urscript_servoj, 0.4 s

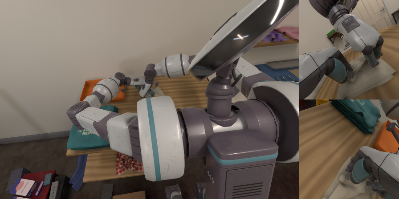R joints 109 9 -104 83 89 -62 -22, 661 163 815, 6 -40 -91, -10 91 -41, 0, tips 21 44 153, 29 63 154, 8 63 156. L joints 81 47 -70 75 135 -57 -87, 764 184 819, 5 -44 -90, -8 89 -44, 0, tips 22 -49 153, 30 -66 155, 7 -61 153. Torso joints 454. Base. Camera -178 213 1660, 71 -3 -71, -11 -99 -6
servoj([1.8946, 0.1564, -1.8138, 1.4498, 1.5506, -1.0826, -0.3892]) # right
rq_move(255) # right
set_thumb([0.021, 0.044, 0.153]) # right
set_index([0.029, 0.063, 0.154]) # right
set_middle([0.008, 0.063, 0.156]) # right
servoj([1.4160, 0.8275, -1.2136, 1.3073, 2.3518, -0.9957, -1.5193]) # left
rq_move(255) # left
set_thumb([0.022, -0.049, 0.153]) # left
set_index([0.030, -0.066, 0.155]) # left
set_middle([0.007, -0.061, 0.153]) # left
set_torso([0.454])
set_base([0.000, 0.000, 0.0000])

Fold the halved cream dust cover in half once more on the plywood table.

set_thumb([0.026, 0.083, 0.136]) # right
set_index([0.029, 0.040, 0.142]) # right
set_middle([0.007, 0.048, 0.147]) # right
rq_move(224) # left
set_thumb([0.021, -0.035, 0.153]) # left
set_index([0.030, -0.082, 0.154]) # left
set_middle([0.006, -0.080, 0.154]) # left
